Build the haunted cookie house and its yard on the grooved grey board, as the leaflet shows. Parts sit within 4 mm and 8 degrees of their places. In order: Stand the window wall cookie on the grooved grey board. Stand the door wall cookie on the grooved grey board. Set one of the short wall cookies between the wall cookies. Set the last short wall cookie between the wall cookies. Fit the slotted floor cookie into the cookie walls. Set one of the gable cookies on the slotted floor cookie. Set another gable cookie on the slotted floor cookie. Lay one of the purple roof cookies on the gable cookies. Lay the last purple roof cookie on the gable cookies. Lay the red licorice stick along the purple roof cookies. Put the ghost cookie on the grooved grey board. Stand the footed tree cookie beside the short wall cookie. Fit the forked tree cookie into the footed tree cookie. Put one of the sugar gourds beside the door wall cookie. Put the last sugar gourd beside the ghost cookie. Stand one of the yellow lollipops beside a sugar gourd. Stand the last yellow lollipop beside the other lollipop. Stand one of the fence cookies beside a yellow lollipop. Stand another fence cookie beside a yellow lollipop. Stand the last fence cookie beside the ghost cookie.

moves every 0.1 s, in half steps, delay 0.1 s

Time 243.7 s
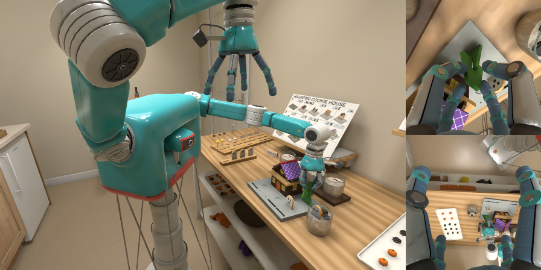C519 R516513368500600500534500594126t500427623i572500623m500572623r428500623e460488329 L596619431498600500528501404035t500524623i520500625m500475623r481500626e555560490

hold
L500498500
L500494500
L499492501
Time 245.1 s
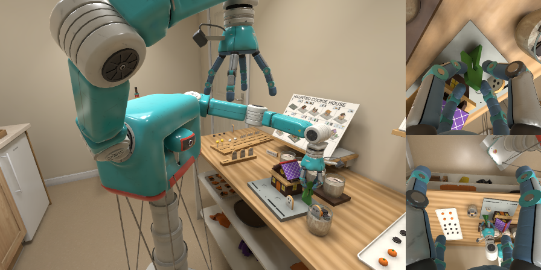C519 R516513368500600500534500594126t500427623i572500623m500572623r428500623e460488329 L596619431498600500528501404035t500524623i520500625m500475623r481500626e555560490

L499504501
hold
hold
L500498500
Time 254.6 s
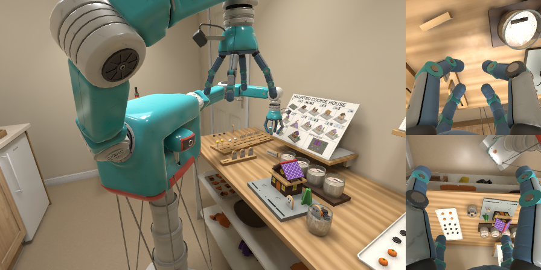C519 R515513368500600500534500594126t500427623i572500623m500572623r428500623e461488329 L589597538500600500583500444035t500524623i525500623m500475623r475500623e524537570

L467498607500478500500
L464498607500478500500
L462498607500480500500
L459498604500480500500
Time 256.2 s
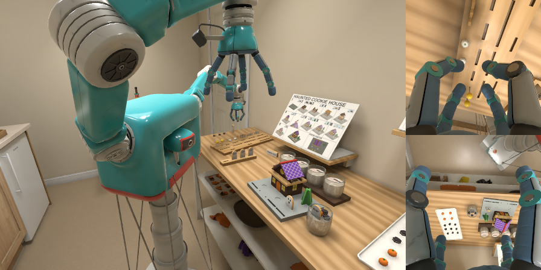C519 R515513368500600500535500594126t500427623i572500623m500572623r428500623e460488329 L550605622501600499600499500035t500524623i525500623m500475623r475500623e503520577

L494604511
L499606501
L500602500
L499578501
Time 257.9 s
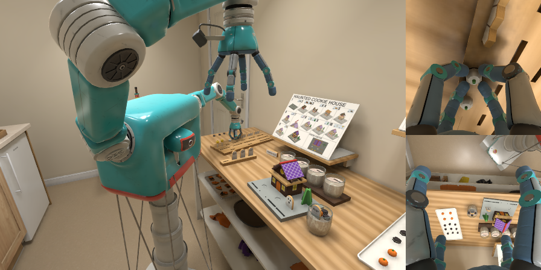C519 R515513368500600500534500594126t500427623i572500623m500572623r428500623e461488329 L549638623499600500600501501024t500520623i519500622m500482622r481500622e510542579

hold
L499498499
hold
L500498500
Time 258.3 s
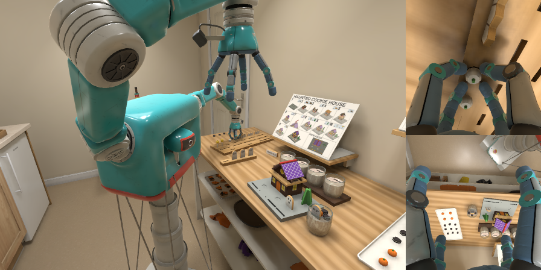C519 R515513368500600500534500594126t500427623i572500623m500572623r428500623e461488329 L549638623499600500600501501027t500521623i520500623m500480623r480500623e510542579

Lt500496500i496500500m500504500r503500500
L500500500m500505500r504500500
L500502500t500495500i495500500r504500500
L499502501t500496500i495500500m500505500r504500500
Li495500500m500503500r504500500
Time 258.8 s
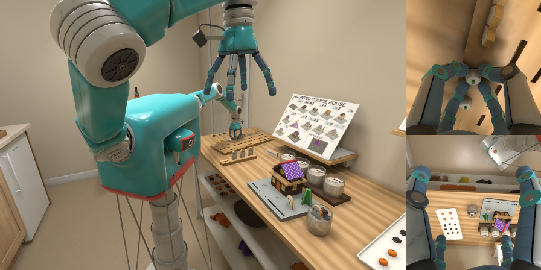C519 R515513368500600500534500594126t500427623i572500623m500572623r428500623e461488329 L549638623499600500600501501019t500516623i517500623m500483623r483500623e510542579

Lt500499499i498500499m500502499r502500499
Lt500495497i493500496m500507496r507500496
hold
L499500499i494500497r506500497
hold
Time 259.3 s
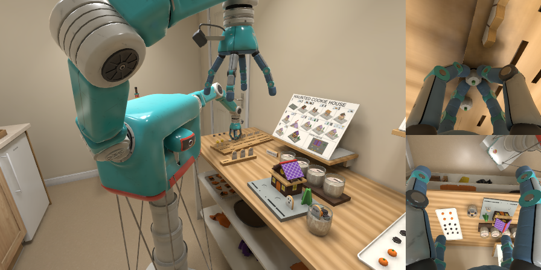C519 R515513368500600500534500594126t500427623i572500623m500572623r428500623e460488329 L549638623499600500600501501017t500515623i515500623m500485623r484500622e510543579

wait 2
L500488500
L500478500
L499472501
L499468501
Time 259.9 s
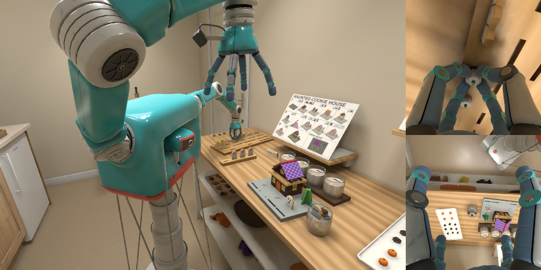C519 R515513368500600500535500594126t500427623i572500623m500572623r428500623e461488329 L549636623499600500600501501017t500515623i515500623m500485623r484500622e510540579

L500456500
L500442500
L497424500
L497416500
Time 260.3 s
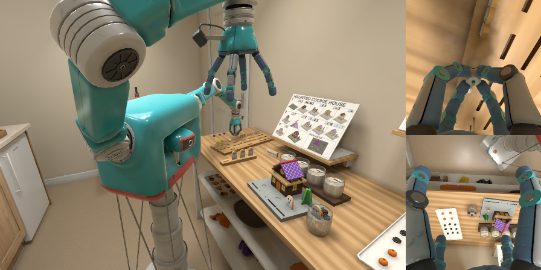C519 R515513368500600500534500594126t500427623i572500623m500572623r428500623e461488329 L549626623499600500600501502017t500515623i515500623m500485623r484500622e507531579

L500428500
L500452500
L500476500
hold
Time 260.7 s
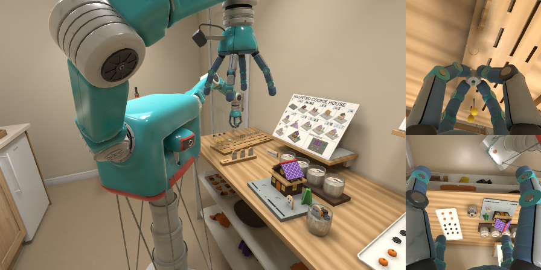C519 R515513368500600500534500594126t500427623i572500623m500572623r428500623e461488329 L549613623499600500600501502017t500515623i515500623m500485623r484500622e505524578

hold
B499500500
B490500500
B476500500
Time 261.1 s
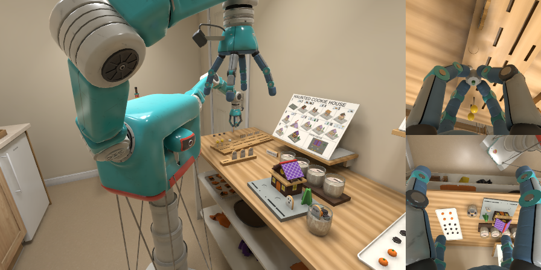C519 R515513368500600500535500594126t500427623i572500623m500572623r428500623e459488329 L548613623498600500600502502017t500515623i515500623m500485623r484500622e503525579

B464500500
B459500500
B464500500
B476500500
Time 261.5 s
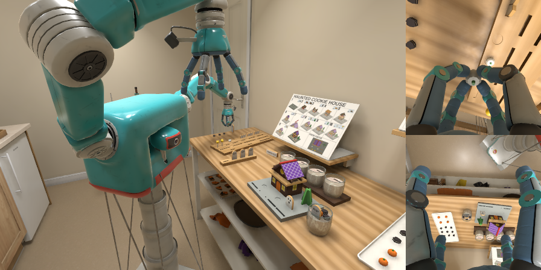C519 R498512374501600500534500594126t500427623i572500623m500572623r428500623e444488335 L532612630499600500600501502017t500515623i515500623m500485623r484500622e488525584

hold
hold
hold
hold
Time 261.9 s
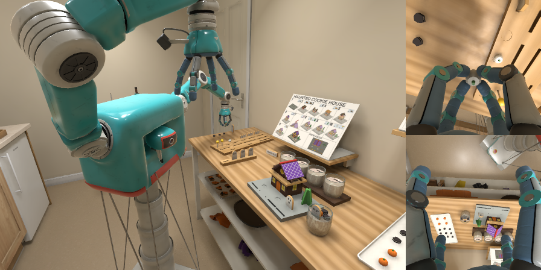C519 R497513374500600500535500594126t500427623i572500623m500572623r428500623e442488336 L531613630499600500600501502017t500515623i515500623m500485623r484500622e486525585

hold
hold
L500498500
hold
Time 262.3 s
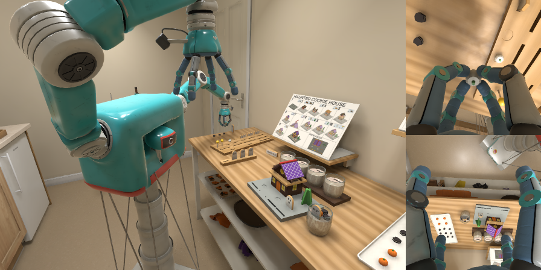C519 R497513375500600500535500594126t500427623i572500623m500572623r428500623e442488336 L531613630499600500600501502017t500515623i515500623m500485623r484500622e486525585

hold
hold
L505478493500504500500
L511460482500508500500
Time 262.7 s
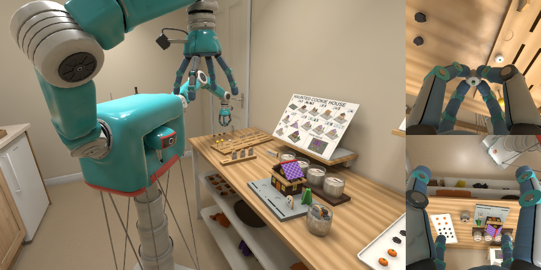C519 R497513375500600500535500594126t500427623i572500623m500572623r428500623e442488336 L531611630499600500600501500017t500515623i515500623m500485623r484500622e486524585

L524464455500520497500
L539482430499530496500
L548494416499536496500
L550500415500538497500
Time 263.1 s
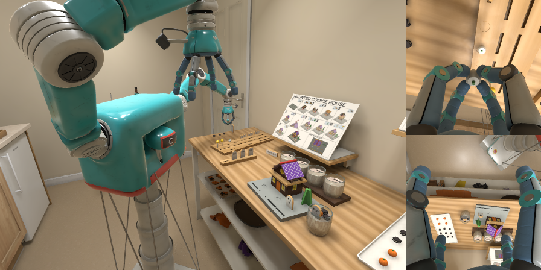C519 R497513375500600500535500594126t500427623i572500623m500572623r428500623e442488336 L538607617501600500598499481017t500515623i515500623m500485623r484500622e484518583

L549500413500538497500
L546500416499538496500
L543502416499538496500
L541502414500538497500
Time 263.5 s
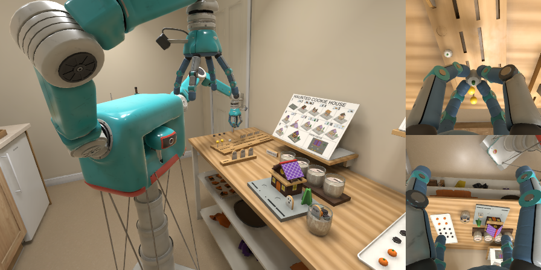C519 R497513375500600500535500594126t500427623i572500623m500572623r428500623e442488336 L549608598503600499589497454017t500515623i515500623m500485623r484500622e485519583

L537500413500538497500
L533500414500536497500
L532500413502536496500
L529502412500538494500
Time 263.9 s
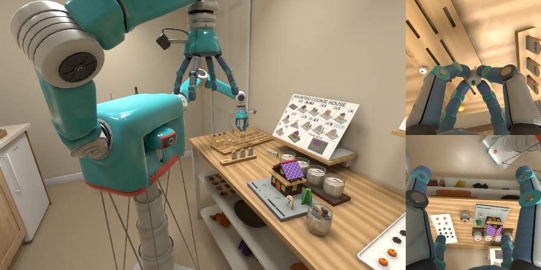C519 R497513375500600500535500594126t500427623i572500623m500572623r428500623e442488336 L557608579505600499572496431017t500515623i515500623m500485623r484500622e489523583

L526500412500538494500
L522500411502538496500
L519500410502536496500
L518500412502536496500
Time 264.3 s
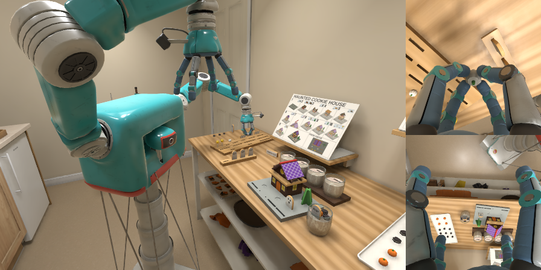C519 R497513375500600500535500594126t500427623i572500623m500572623r428500623e442488336 L562609560508600498550494414017t500515623i515500623m500485623r484500622e494529583

L515500412502538496500
L512500409502538496500
L508502410504536496500
L506502408504538496500e542534478
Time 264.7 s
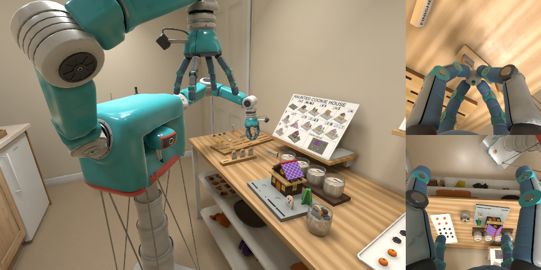C519 R497513375500600500535500594126t500427623i572500623m500572623r428500623e442488336 L565610540510599498524495403017t500515623i515500623m500485623r484500622e502537580

L502500409503538495500
L499500406503538495500
L498500408503536495500
L495502408504536496500
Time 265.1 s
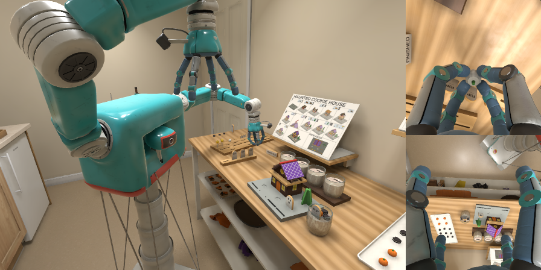C519 R497513375500600500535500594126t500427623i572500623m500572623r428500623e442488336 L566610520513599497495497400017t500515623i515500623m500485623r484500622e511544574

L489502407504536496500i494501497m500506498r505501498
L488500406504538496500
L485500406504538496500
L481500404504536496500
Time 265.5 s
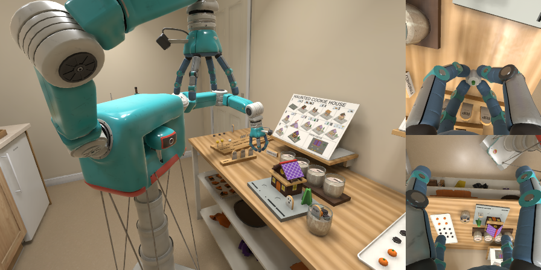C519 R497513375500600500535500594126t500427623i572500623m500572623r428500623e442488336 L564611500515599497468502405017t500515623i515500623m500484623r484500623e520551565

L480500403503536495500
L480504405504536496500
L477514405506538495500
L478530410506536495500
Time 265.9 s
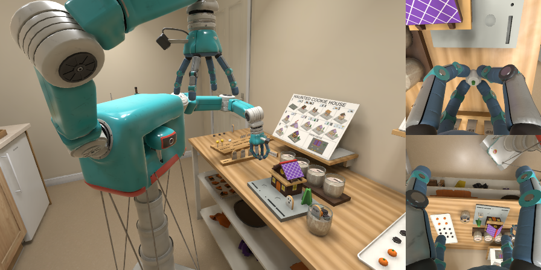C519 R497513375500600500535500594126t500427623i572500623m500572623r428500623e442488336 L560613479517598496443506418017t500515623i515500623m500484623r484500623e529557550

L484558431504526496500
L490576453501518499500
L493570477501510499500
L496548493
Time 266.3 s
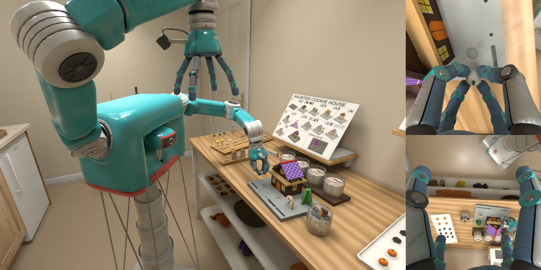C519 R497513375500600500535500594126t500427623i572500623m500572623r428500623e442488336 L557627468518598496431510428017t500515623i515500623m500484623r484500623e532566540

L497524500
hold
hold
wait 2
L507510499
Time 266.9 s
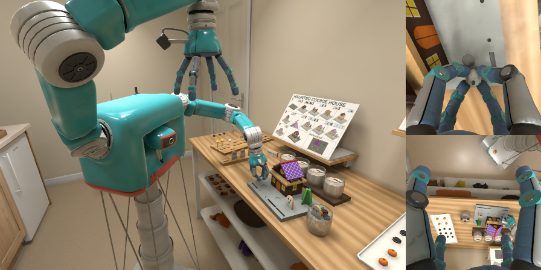C519 R497513375500600500535500594126t500427623i572500623m500572623r428500623e442488336 L557630468519598496431510428017t500515623i515500623m500484623r484500623e531568540

L514524495
L516530494
L516528494
L510520496
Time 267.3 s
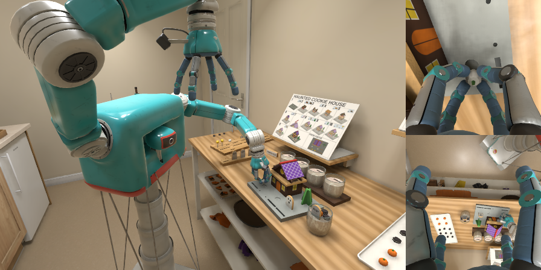C519 R497513375500600500535500594126t500427623i572500623m500572623r428500623e442488336 L560636467518598496431510428017t500515623i515500623m500484623r484500623e531571537

L501510499
L497502500
hold
hold
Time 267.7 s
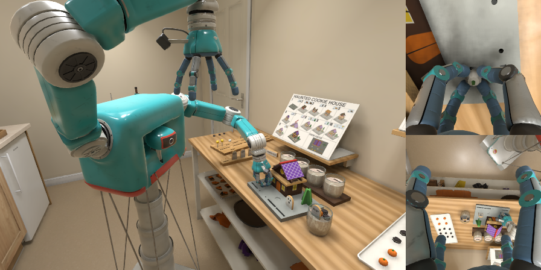C519 R497513375500600500535500594126t500427623i572500623m500572623r428500623e442488336 L561638466519598496431510428017t500515623i515500623m500484623r484500623e531572537

Lt500498499i497501499m500503498r503501499
Lt500499500i499500500m500501500r501500500
Lt500502500i501500500m500498500r498500500
Lt500503500i503500500m500497500r497500500
L499498501t500503500m500497500r496500500
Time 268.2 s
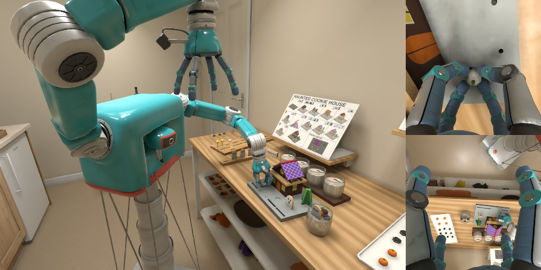C519 R497513375500600500535500594126t500427623i572500623m500572623r428500623e442488336 L561638466519598496431510428021t500517623i517500623m500483623r483500623e531572537

Lt500502500i502500500
hold
Lr497500501
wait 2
L496490501r497500501
L489472502
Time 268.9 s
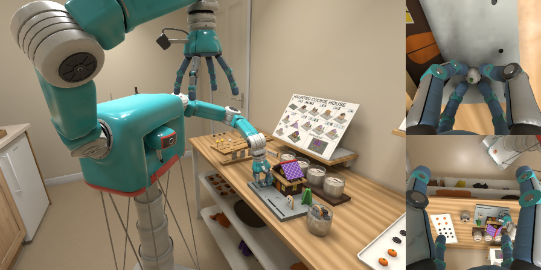C519 R497513375500600500535500594126t500427623i572500623m500572623r428500623e442488336 L561638466519598496431510428025t500519623i519500623m500481623r480500623e531572537

L480458505i501500500m500499500r499500500
L474452507t500501500
L479442513500498500500
L492422518499496501500i501500500
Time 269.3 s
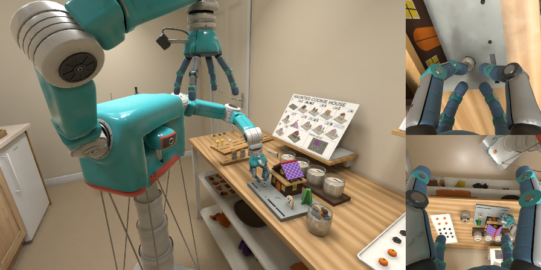C519 R497513375500600500535500594126t500427623i572500623m500572623r428500623e442488336 L556628468519598496432510428026t500520623i520500623m500480623r479500623e531567541

L506416537497488503500
L516428566496478504500
L523452589496472504500
L528476604496468504500
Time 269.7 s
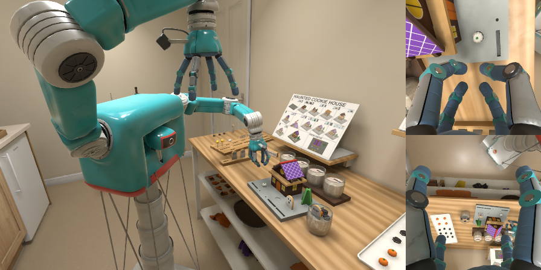C519 R497513375500600500535500594126t500427623i572500623m500572623r428500623e442488336 L560613481517598495443506418027t500520623i520500623m500480623r479500623e528557552

L527492608497466505500
L524496610495464507500
L520498609494464505500
L517498611496462504500
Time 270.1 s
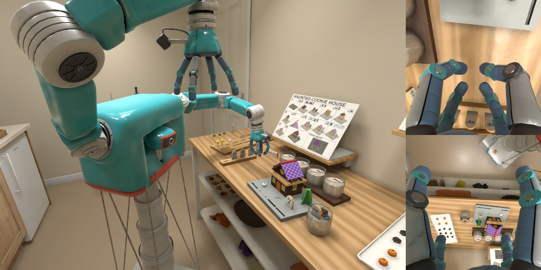C519 R497513375500600500534500594126t500427623i572500623m500572623r428500623e442488336 L565613504514599496466501406027t500520623i520500623m500480623r479500623e518551567

L512498610497462505500
L508498611497464505500
L504498609497464505500
L498498609498462504500
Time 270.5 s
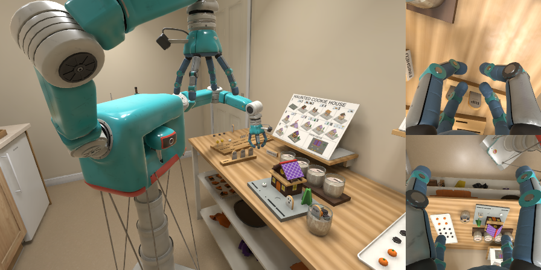C519 R497513375500600500535500594126t500427623i572500623m500572623r428500623e442488336 L567613528511599497493498400027t500520623i520500623m500480623r479500623e508544576

L494498607497462503500
L488496607496462504500
L484496605497464505500
L482498605498464504500
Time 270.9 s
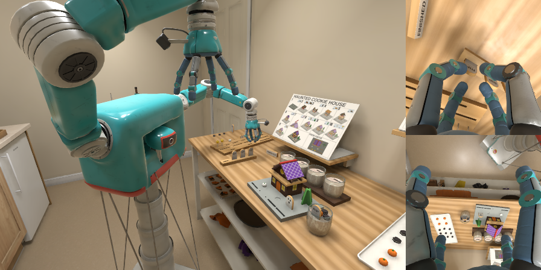C519 R497513375500600500535500594126t500427623i572500623m500572623r428500623e442488336 L565613551509600497522496403027t500520623i520500623m500480623r479500623e499535582

L477498604498464504500
L473498605500462506500
L467498604500462506500
L463498603498464504500
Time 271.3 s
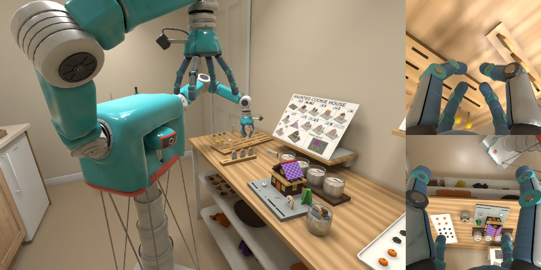C519 R497513375500600500535500594126t500427623i572500623m500572623r428500623e442488336 L559613573506600499548496413027t500520623i520500623m500480623r479500623e492528584

L458498602498464504500
L455498602498462504500
L452500599500462506500
L448502598501464504500
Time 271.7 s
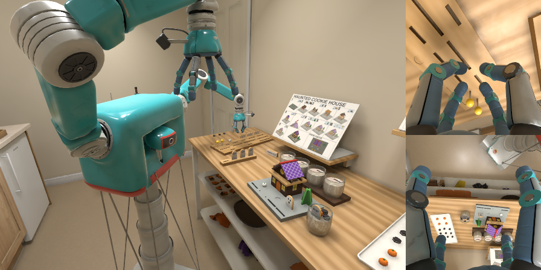C519 R497513375500600500535500594126t500427623i572500623m500572623r428500623e442488336 L550613595503600499571497429027t500520623i520500623m500480623r479500623e487522583

L447516593500466503500
L449536586500468503500
L461562567500474503500
L476584543501484501500
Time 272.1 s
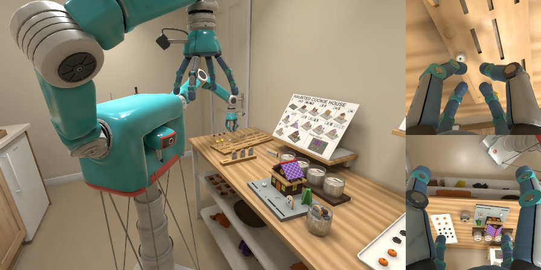C519 R497513375500600500535500594126t500427623i572500623m500572623r428500623e442488336 L539620613501600499585499448027t500520623i520500623m500480623r479500623e487525585

L485584522501490501500
L494564508
L499534501
L499512499
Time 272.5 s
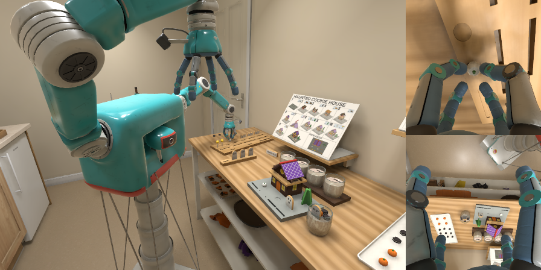C519 R497513375500600500535500594126t500427623i572500623m500572623r428500623e442488336 L538635616500600500587500451027t500520623i520500623m500480623r479500623e490535586

hold
hold
hold
L503508500
L504518499500502503500
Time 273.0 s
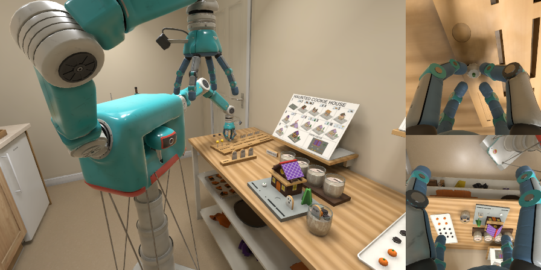C519 R497513375500600500535500594126t500427623i572500623m500572623r428500623e442488336 L538635616500600500587500451027t500520623i520500623m500480623r479500623e490536586

L501514499
hold
hold
hold
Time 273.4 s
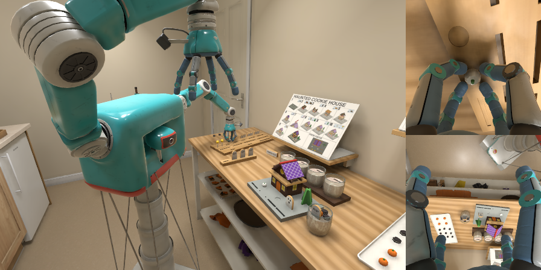C519 R497513375500600500535500594126t500427623i572500623m500572623r428500623e442488336 L538638616499600500587501451027t500520623i520500623m500480623r479500623e491538586

hold
L500500500t500496500i495500500m500506500r504500500
L500502500
Lt500496500i495500500m500506500r504500500
Lt500496500i494500499r504500500
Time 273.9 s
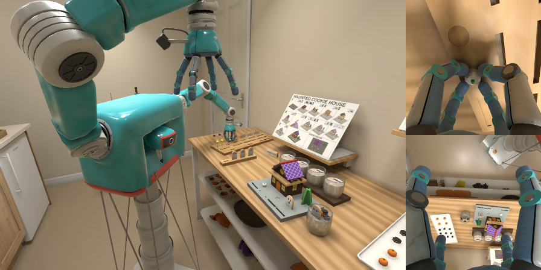C519 R497513375500600500535500594126t500427623i572500623m500572623r428500623e442488336 L538638616499600500587501451020t500517623i517500623m500484624r482500623e491539586

L500500500t500501500i499500499m500501499r504500500
Lt500501500r505500500
Lt500496498i494500497m500507497r503500498
Lt500494498i491500497m500510497r506500497
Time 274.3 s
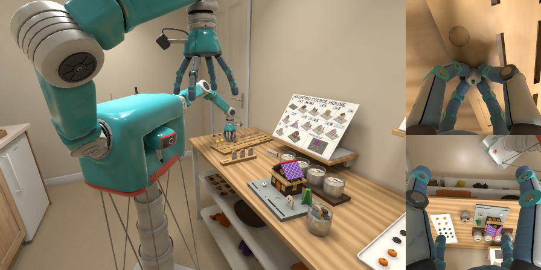C519 R497513375500600500535500594126t500427623i572500623m500572623r428500623e442488336 L538638616499600500587501451020t500517623i517500623m500484623r485500624e491539586

Li492500497m500508497r505500497
Lt500497499i493500498r504500498
Lt500496498i493500497r505500497
Li492500497m500508497
